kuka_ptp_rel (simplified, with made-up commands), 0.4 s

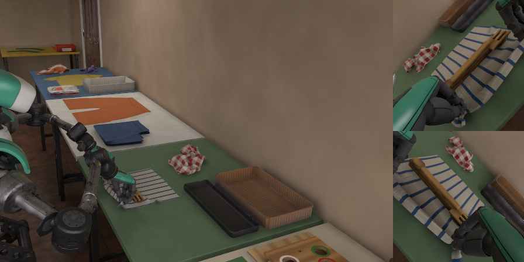R joints 69 54 -59 129 47 -81 52, 488 -115 29, -2 0 -100, 97 25 -1, 0, tips 14 41 126, 21 51 126, 3 48 126, -13 47 121, -28 49 109. L joints 94 55 -85 130 51 -74 65, 482 96 28, -2 1 -100, -97 24 2, 0, tips 14 -46 124, 22 -50 126, 5 -47 125, -12 -46 122, -28 -49 109. Torso joints 149. Base. Camera 105 -1391 768, 45 83 -33, 88 -47 3

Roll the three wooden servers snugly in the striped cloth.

R: PTP_REL {A1 0.45, A2 -0.83, A3 0.28, A4 -2.08, A5 1.14, A6 0.28, A7 -1.19}
L: PTP_REL {A1 1.37, A2 -1.48, A3 1.30, A4 -3.17, A5 3.48, A6 -0.59, A7 -2.50}
